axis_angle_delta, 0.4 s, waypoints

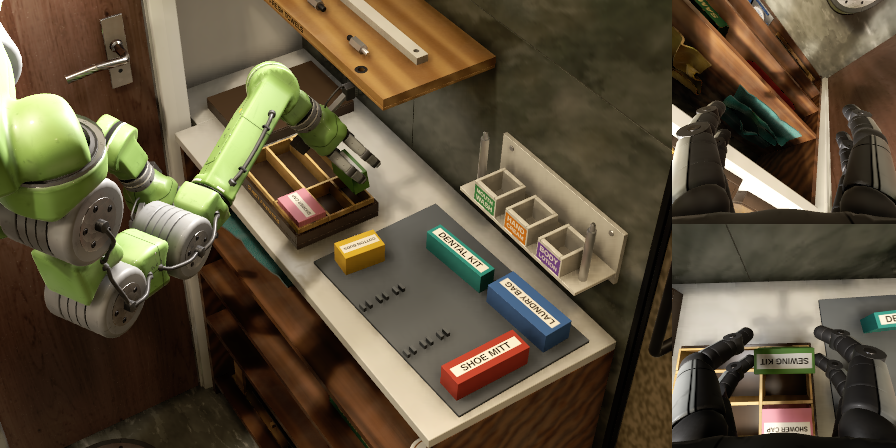R 643 71 911, 60 2 -80, 4 -100 1, 67, tips 18 -42 146, 18 42 147, -18 43 147, -18 -43 147. L 349 205 771, 37 1 -93, -70 66 -27, 126, tips 18 74 147, 18 -74 147, -18 -74 147, -18 74 147. Base. Camera -105 -1255 2152, 35 65 -68, 88 -48 -1

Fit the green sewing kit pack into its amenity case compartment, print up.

right position: 0.0 0.0 -0.3; rotation: 0.99 -0.08 -0.08 0.2; gripper: 6.8; thumb: 0.0 0.0 0.0; index: 0.0 0.0 0.0; middle: 0.0 -1.1 -0.1; ring: 0.0 1.1 -0.1
left rotation: 0.94 -0.33 0.01 0.1
base: 0.0 0.0 0.0
